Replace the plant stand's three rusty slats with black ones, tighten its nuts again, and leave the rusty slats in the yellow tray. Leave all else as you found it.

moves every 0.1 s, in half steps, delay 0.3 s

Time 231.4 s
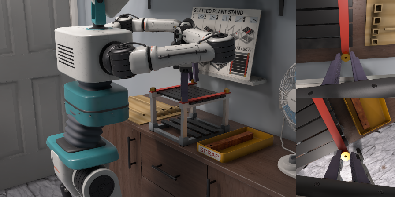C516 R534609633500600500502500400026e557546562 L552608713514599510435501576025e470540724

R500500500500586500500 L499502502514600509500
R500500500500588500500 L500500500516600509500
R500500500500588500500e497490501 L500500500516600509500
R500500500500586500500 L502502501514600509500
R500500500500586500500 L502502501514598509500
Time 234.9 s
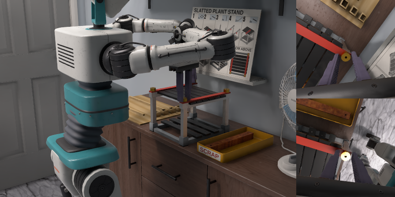C516 R534609633500600500434500424035e557544562 L552608713513599510513489599034e470541724

R500500500500414500500 L500500500487400489500
R500500500500412500500 L500500500486400491500
R500500500500418500489 L500500500486406491489
R500502500500446500500 L500500500491438495500
R500500500500476500500 L500500500497474497500
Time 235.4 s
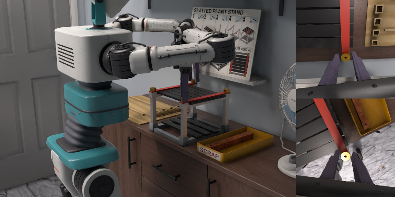C516 R534609633500600500511500401035e557546562 L552608713514599510427504568034e470540724

hold
hold
L500500500500500500500
hold
hold
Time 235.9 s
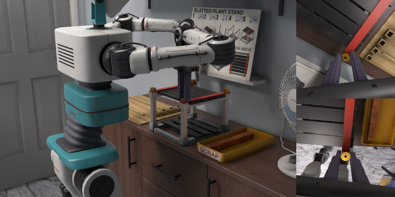C516 R534609633500600500551500414026e557548562 L552608713514599510404511526025e470540723

R500500500500536500500e499488497 L500500500505542504500
R500500500500574500500 L500500500512584508500
R500500500500586500500 L500500500514598509500
R500500500500586500500 L500502500513600511500
R500500500500588500500 L500500500513600511500
R500500500500588500500 L500500500514600509500
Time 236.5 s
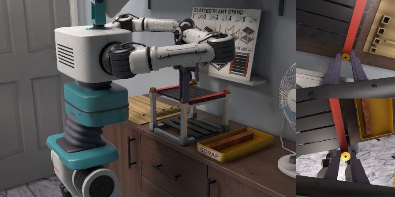C516 R534609633500600500518500402026e557546562 L552608713514599510422505562025e470540723

R500500500500586500500 L500500500514600509500
R500500500500586500500e498488499 L500500500513600511500
R500500500500586500500 L500500500513600511500
R501500498500586500500 L500500500514600509500
R500500500500586500500 L500502500514600509500
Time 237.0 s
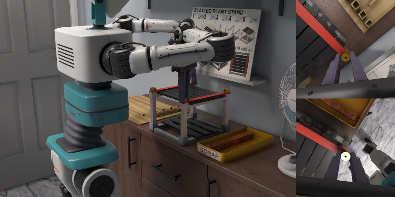C516 R534609633500600500440500420026e557545562 L552608713514599509506490599025e470542724

R500500500498586499500 L499502502516600509500
R500500500498586499500e497486501 L499502502516600509500e503496499
R500500500500588500500 L500502500514600509500
R501500498500588500500 L502502501514598509500
R500500500500586500500 L502502501514598509500
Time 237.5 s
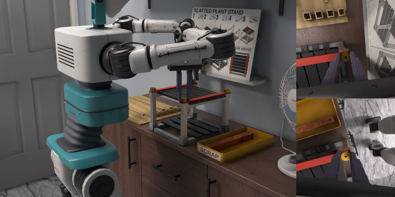C516 R534609633500600500400500490026e557543562 L552608712513599509585484550026e470542724

R500500500500586500500 L500502500513600511500
R500500500500586500500e497488503 L500500500513600511500
R500500500498586499500 L500500500514600509500
R500500500500586500500 L502500501514600509500
R500500500500588500500 L502500501514600509500
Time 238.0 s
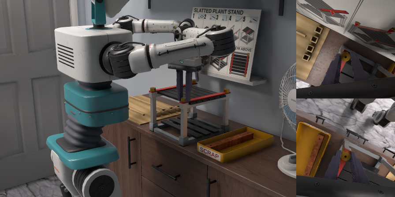C516 R534609633500600500426500567026e556540561 L552608713513599509591492458025e470543724

R500500500500582500509e496484499 L502500501514594509509
R500500500500554500500 L500500500509562505500
R500500500500518500500 L500500500503518503500
R500500500500470500500 L500500500496464499500
R501500498500430500500 L500500500490422493500
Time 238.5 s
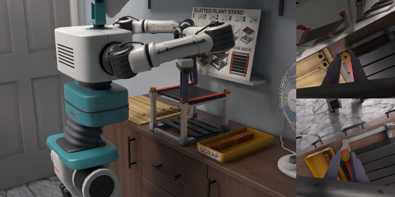C516 R534609633500600500494500600026e555537561 L552608713514599509524506403025e470543724

R502500501500416500500 L500500500488404490500e498490499
R500500500500414500500 L500500500487400489500
R500500500500414500500 L500500500486400491500
R500500500500414500500 L499500502486400491500
R500500500500414500500 L500500500487400489500
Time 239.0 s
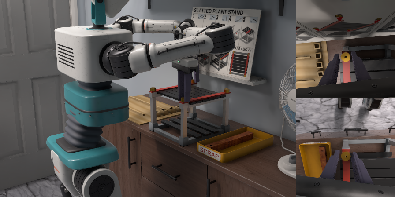C516 R534609633500600500450500587035e556538561 L552608712513599510570497429034e470543724

R500500500500412500500e501502498 L500500500487402489500
R500500500500412500500 L500500500486402491500
R500500500500414500500 L500500500486400491500
R500500500500414500500 L500500500487400489500
R500500500500414500500 L500500500487400489500
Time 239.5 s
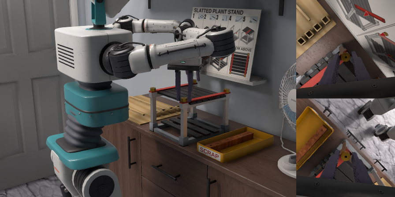C516 R534609633500600500402500521035e556541561 L552608713513599510597485517034e470542724

R500500500500414500500 L500500500486400491500
R500500500500414500500e501504498 L500500500486400491500e501492498
R500500500500414500500 L500500500487402489500
R500500500500414500500 L500498500487402489500
R500500500500414500500 L500500500486400491500
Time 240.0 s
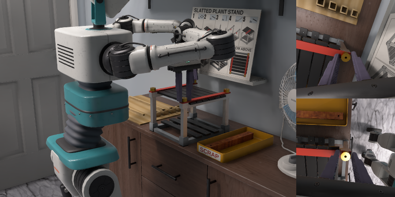C516 R534609633500600500418500443035e557544562 L552608713513599509540486590034e470542724

R500500500500414500500 L500500500486400491500
R500500500500414500500e501502498 L500500500487400489500
R500500500500414500500 L500500500487400489500
R500500500500414500500 L500500500486400491500
R500500500500418500489 L500500500488408492489
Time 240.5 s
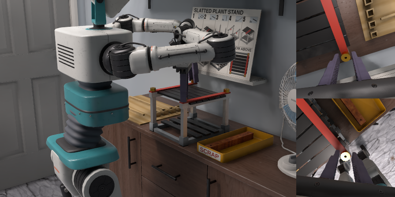C516 R534609633500600500486500401035e557546562 L552608713513599509449499586034e470541723

R500500500500446500500 L500500500491440495500
R500500500500482500500 L500500500496480499500
R500500500500530500500 L500500500505534504500
R500500500500568500500 L500500500512580508500
R500500500500584500500e499486497 L500500500514598509500
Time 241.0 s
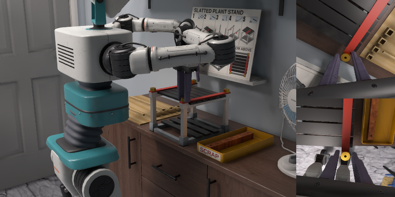C516 R534609633500600501549500413035e557547562 L552608713513599509405510528025e470541723

R500500500500586500500 L500502500514600509500
R500500500500586500500 L500502500514600509500
R500500500499588502500 L500502500513598511500e501496498
R500500500499588502500 L500500500513598511500
R501500498500586500500 L500500500514600509500
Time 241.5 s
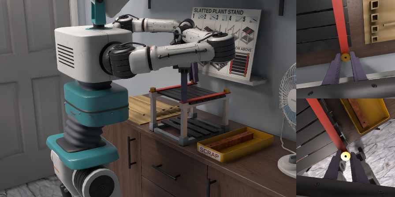C516 R534609633500600500485501401026e557545562 L552608713514599510451498587025e470541724

R501500498500586500500 L500500500514600509500
R500500500498586499500 L500500500516600509500
R500500500498586499500e498484499 L500500500515600511500
R500500500500586500500 L500502500513600511500
R500500500500586500500 L500502500514600509500
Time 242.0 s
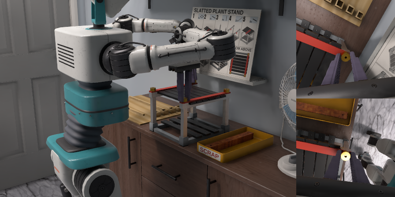C516 R534609633500600500417500444026e557544561 L552608713514599509542486589026e470541724

R500500500500586500500 L500502500514600509500
R500500500500588500500 L500502500514600509500
R500500500500588500500 L500502500514600509500
R500500500500586500500 L500502500513600511500
R500500500500586500500e497488501 L500500500513600511500
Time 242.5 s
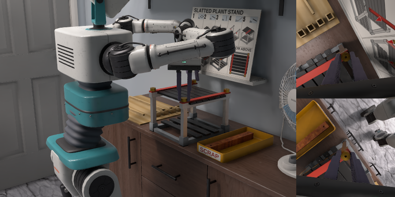C516 R534609633500600500401500515026e556541562 L552608713514599509596485524026e470542724

R500500500500586500500 L500500500514598509500
R500500500500586500500 L500500500514598509500
R500500500500588500500 L500500500514600509500
R500500500500582500509e497488503 L502500501514594509509
R500500500498554499500 L500500500508562507500
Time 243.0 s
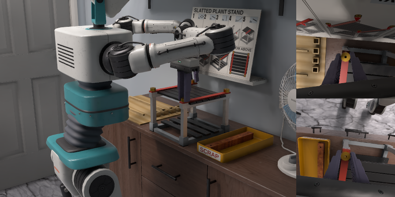C516 R534609633500600500444500583026e556539561 L552608713513599509575496434025e470543724

R500500500500524500500 L500500500505526504500
L500500500502508501500
hold
R500500500
hold
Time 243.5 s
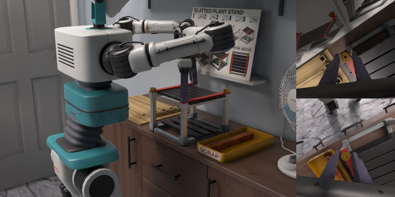C516 R534609633500600500500500600035e555537561 L552608713513599509518507402034e470543724

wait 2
R500500500500464500500 L500500500495458496500
R500500500500426500500 L500500500488414492500e501492498
R500502500500414500500 L500500500486400491500
R500500500500414500500e501506503 L500500500486402491500
R500500500500414500500 L500500500487400489500
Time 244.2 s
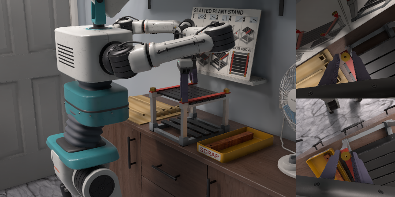C516 R534609633500600500489500599035e556537561 L552608713513599509530505405034e470543724

R500500500500414500500 L500500500487400489500
R500500500500414500500 L500500500486400491500
R502500501500414500500 L502500501486400491500
R500500500500414500500e501502498 L500500500487402489500
R500500500500412500500 L500500500487402489500
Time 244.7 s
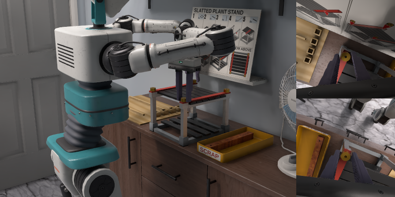C516 R534609633500600500420500559035e556540562 L552608712514599509595490470034e470542724

R500500500500412500500 L499500502486400491500
R500500500500414500500 L500500500486400491500
R500500500500414500500 L501500498486400491500
R500500500500414500500 L500500500487400489500
R500500500500414500500e501504498 L500500500487400489500e498490499
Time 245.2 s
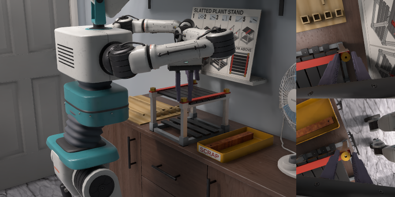C516 R534609633500600500401500488035e557542562 L552608713514599509583483552034e470542724

R501500498500414500500 L500500500486402491500
R500500500500414500500 L500498500486402491500
R500500500500414500500 L500500500487400489500
R500500500500414500500 L500500500487400489500
R500500500500414500500e501500498 L500500500486400491500
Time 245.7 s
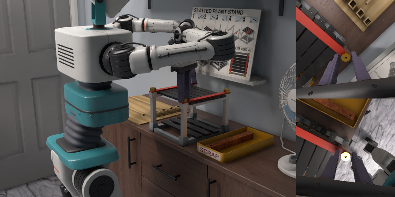C516 R534609633500600500441500419035e557544562 L552608713514599509503490599034e470541723

R500500500500414500500 L500500500486400491500
R500500500500418500489 L500500500488408492489
R500502500500446500500 L500500500491440495500
R500500500500482500500 L500500500498480499500
R500500500500530500500 L500500500505534504500
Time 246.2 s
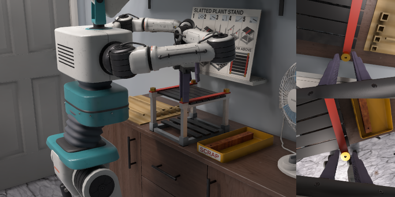C516 R534609633500600500527500404035e557546562 L552608713514599509415507552034e470540723

R500500500500568500500 L500500500511578506500
R500500500500584500500 L500502500514596509500
R500500500500588500500 L500502500513600511500
R500500500500588500500e498486499 L500500500513600511500
R500500500500586500500 L500500500514600509500
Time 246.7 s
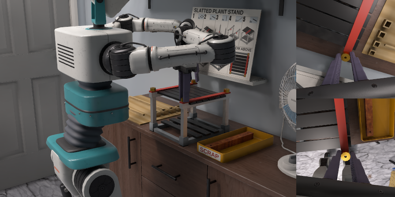C516 R534609633500600500526500404025e557547562 L552608713514599509416506554025e470540723

R500500500500586500500 L500500500514600509500
R500500500499586502500 L500500500513600511500
R500500500500586500500 L500500500513600511500
R500500500500588500500 L500500500514600509500
R500500500500586500500e497488501 L500500500514600509500
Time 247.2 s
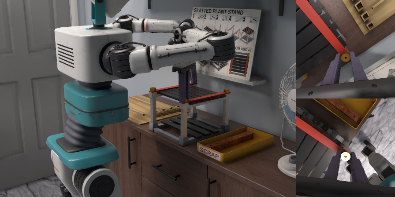C516 R534609633500600500446500416025e557544562 L552608713514599510496491600025e470542724

R500500500500586500500 L500502500514600509500
R500500500500586500500 L500502500514600509500
R500500500500586500500 L500502500514600509500
R500500500500588500500 L500502500516600509500e501494498
R500500500500588500500 L500502500516598509500
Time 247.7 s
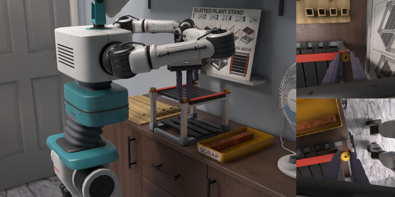C516 R534609633500600500402500482025e557542562 L552608712513599509579484559026e470543724

R500500500500586500500e497482497 L500500500513600511500
R500498500500586500500 L500500500513600511500
R502498501498586499500 L502500501514600509500
R502498501500586500500 L502500501514600509500
R502498501500586500500 L500500500514598509500
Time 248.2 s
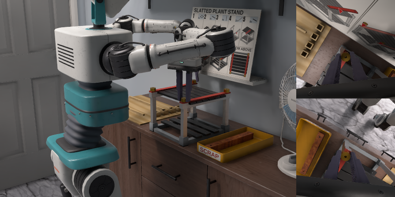C516 R534609633500600500421500561025e556540561 L552608713513599509594490467025e470542724

R500498500500582500509 L500500500514592509509
R500500500500554500500 L500500500508562507500
R500500500500518500500 L500500500503520503500
R501498498498468499500 L500500500495462496500
R500498500501426498500 L500500500490416493500
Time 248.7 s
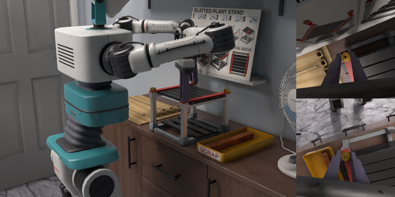C516 R534609633499600500489500599025e556538561 L552608712514599509530505405025e470543724

R500502500500410500500e502506501 L499500502486398491500
R500502500500406500500 L500500500487394489500
R500500500500406500500 L500500500487394489500
R500500500500406500500 L500500500484394491500
R500500500500408500500 L500500500484394491500e499490497
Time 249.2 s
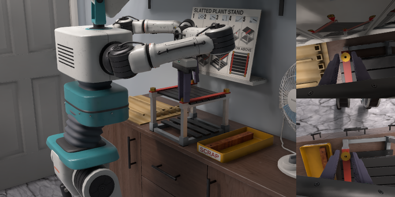C516 R534609633500600500455500589034e556538561 L552608713513599509565498424034e470543724

R500500500500408500500 L500500500485394489500
R500500500500406500500e501502496 L500498500487394489500
R500500500500406500500 L500500500487394489500
R500500500500408500500 L500502500485394489500
R500500500500408500500 L500500500485394489500
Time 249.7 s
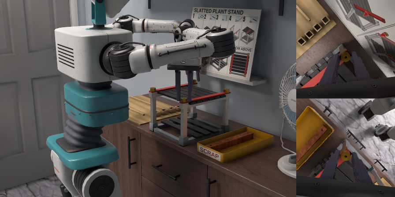C516 R534609633500600500404500529034e556542562 L552608713513599509599486507034e470542724

R500500500500406500500 L500500500484394491500
R500500500500406500500 L500500500486394491500
R500500500500408500500 L500500500486394491500
R500500500499408502500e501502498 L500500500487394489500
R500500500500406500500 L500500500485394489500
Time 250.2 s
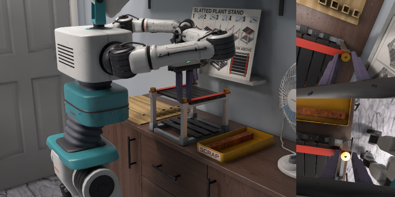C516 R534609633500600500423500437034e557544562 L552608713514599509535486593034e470541724

R500500500500406500500 L500500500485394489500
R500500500500408500500 L500500500487392489500
R500500500500408500500 L500500500486394491500
R501500498500406500500 L500498500484394491500
R500500500500412500489e501500498 L500500500487400489489
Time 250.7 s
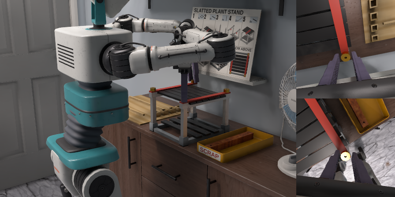C516 R534609633500600500501500400034e557546562 L552608713514599509439501579034e470541724

R500500500500442500500 L500500500492434493500
R500500500500476500500 L500500500496472499500
R500500500500494500500
hold
hold
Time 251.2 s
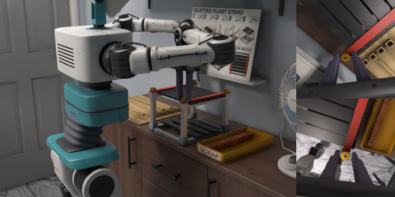C516 R534609633500600500571500429034e557547562 L552608713514599510401514501034e470540724

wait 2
R500500500500536500500 L500500500505542504500
R500500500500574500500 L500500500512584508500
R500500500498586499500 L500500500514598509500e497498501
R502500501498586499500 L500502500514600509500
R502500501500586500500 L500500500512600508500
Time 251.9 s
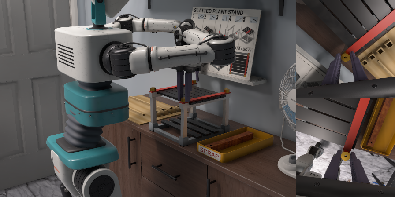C516 R534609633500600500565500424025e557547562 L552608713513599509401512511026e470541723

R500500500500586500500 L500500500513600511500
R500500500500588500500 L500500500513600511500
R500500500500588500490e499490497 L500502500514600509490
R500500500500586500490 L500502500514600509490
R500500500500586500490 L500500500513600511490
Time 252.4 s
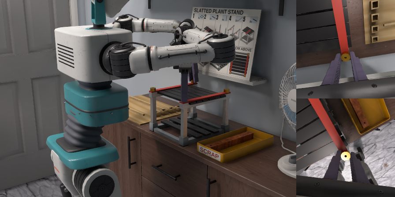C516 R534609633500600500488500401025e557546562 L552608713514599509452498587026e470541724

R501500498500586500500 L500500500515600511500
R501500498500586500500e496484499 L501500503516600509500
R500500500498586499500 L501500503517600507500
R500500500498586499500 L502500501517600505500e497492501
R501500498498586499500 L502500501517600505500
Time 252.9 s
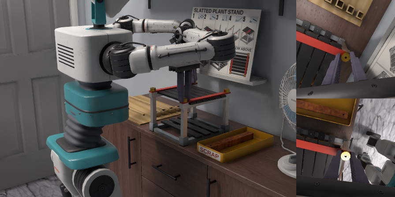C516 R534609633499600500419500442025e557544561 L552608712513599508544487589025e470542724

R501500498500588500500 L502500501515600507500
R501500498500588500500 L502500501514600509500
R500500500498586499500 L500500500514600509500
R500500500498588499500 L500502500514600509500
R500500500500590500500 L500502500514602509500
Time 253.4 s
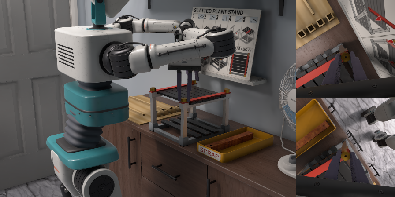C516 R534609633499600500402499521025e556541561 L552608713513599509598486514025e470542724

R502500501501588498500 L502502501514602509500
R502500501500582500500e497488503 L502502501512594508500
R500500500500554500500 L500502500508560507500
L500502500503522503500
hold
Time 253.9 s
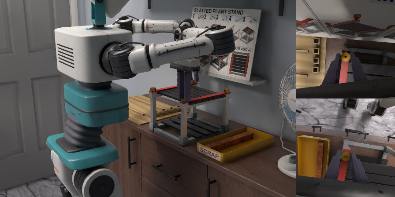C516 R534609633500600500448500585025e556539561 L552608713513599510569498427025e470543724

hold
R500500500500530500500 L500502500503530503500
R501500498500554500500 L500502500507554504500
R500500500500540500500 L500502500505540504500
hold
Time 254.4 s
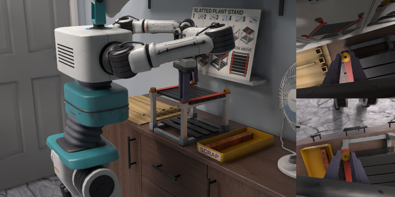C516 R534609633500600500469500595025e556538561 L552608713513599509547502412024e470543724

hold
R503500499499504502510 L500500500502502501510
L500500500502502501509
R502500501498502499500
hold
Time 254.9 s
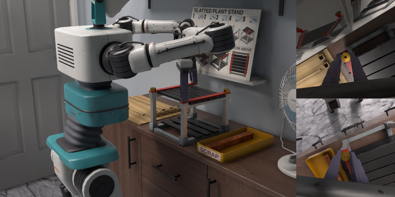C516 R534609633500600501494499600024e556538561 L552608713514599509524505403025e470543724

hold
hold
R498498499
R498492499 L500490500
R500482500 L500478500
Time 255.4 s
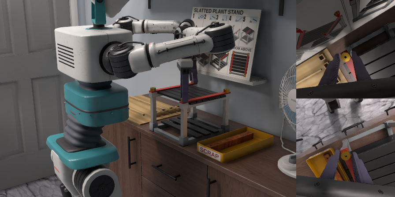C516 R534609633500600500495500600034e556538562 L552608713513599509523506403034e470543724

R501464498 L496460499
R500450494 L486446498
R498444472 L457448490499500504500
R496446448500500500540 L428460483496500507500
R495460429500500500540e483484427 L410476480496500507500
